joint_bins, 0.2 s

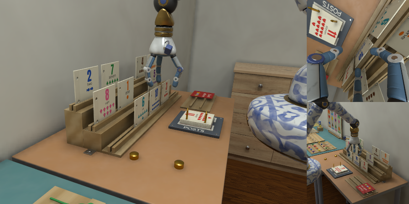R joints 12 30 15 103 -10 48 8, 519 1 134, 0 0 -100, 100 0 0, 73, tips 0 -50 147, 37 21 147, -36 21 147. Torso joints 498. Base. Camera 277 701 301, 34 -89 -31, -93 -37 5

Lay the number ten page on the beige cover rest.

126 138 127 115 127 131 128 95 128 134 128 123 125 128 133 125 128 128 128 128 128
